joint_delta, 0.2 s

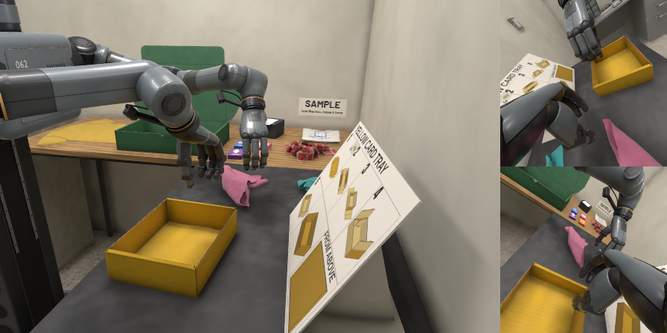R joints 59 68 -54 104 104 -59 -30, 581 -152 161, -1 1 -100, 30 95 1, 37, tips 16 20 124, 26 74 125, 6 74 124, -15 74 121. L joints 64 35 -48 75 87 -68 -32, 665 33 137, 0 0 -100, -27 96 0, 37, tips 17 -20 123, 26 -74 125, 6 -73 125, -15 -73 121. Torso joints 633. Base. Camera 803 -809 444, -15 92 -35, 99 16 1

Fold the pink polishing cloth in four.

R500500500500500500500501t499500500i500500500m500500500r500500500 L487532502545466519586501t500500501i500499500m500499500r500500500
